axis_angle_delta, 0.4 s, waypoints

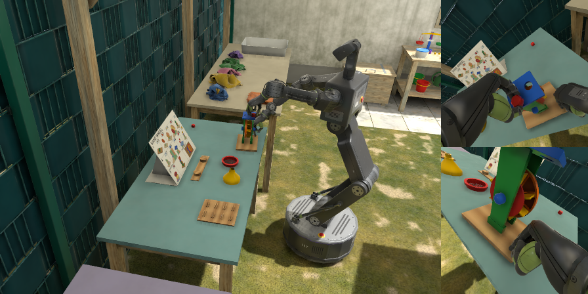R 522 143 28, -15 28 -95, 66 74 11, 0, tips 21 44 80, 17 47 124, 6 44 75, -10 40 66, -22 38 60. L 500 224 227, 0 1 -100, -86 -51 0, 20, tips 16 -28 124, 24 -63 126, 6 -62 125, -10 -40 57, -21 -40 52. Base. Camera -572 2114 1282, 49 -70 -52, -81 -59 2

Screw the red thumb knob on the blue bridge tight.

right position: -0.1 -0.1 -1.4; rotation: -0.38 0.86 -0.34 0.6; thumb: 0.0 0.1 0.0; index: -0.6 2.8 0.4; middle: 0.0 0.0 0.0; ring: 0.0 0.0 0.0; little: 0.0 0.0 0.0
left position: 0.0 0.2 -0.2; rotation: -0.01 0.01 -1.00 39.5; gripper: 0.4; thumb: 0.1 -1.7 -0.5; index: -0.2 1.0 -0.3; middle: 0.0 0.6 -0.2; ring: -0.1 -0.1 -0.1; little: 0.0 -0.1 0.0
base: 0.0 -0.1 0.0
